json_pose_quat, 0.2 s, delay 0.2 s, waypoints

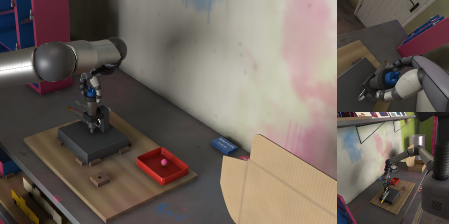R 490 -138 189, 0 -1 -100, -1 100 -1, 55, tips 13 5 105, 20 73 105, 5 73 105, -9 34 55. Base. Camera -291 -1358 1003, 57 64 -51, 76 -64 4
{"arm": {"position": [0.490, -0.138, 0.189], "rotation": [0.002, 0.005, -1.000, 0.005], "gripper": 0.055, "thumb": [0.013, 0.005, 0.105], "index": [0.020, 0.073, 0.105], "middle": [0.005, 0.073, 0.105], "ring": [-0.009, 0.034, 0.055]}, "base": [0.000, 0.000, 0.000]}

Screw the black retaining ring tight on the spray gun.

{"arm": {"position": [0.490, -0.137, 0.189], "rotation": [0.003, 0.461, -0.887, 0.000], "gripper": 0.056, "middle": [0.005, 0.074, 0.105]}}
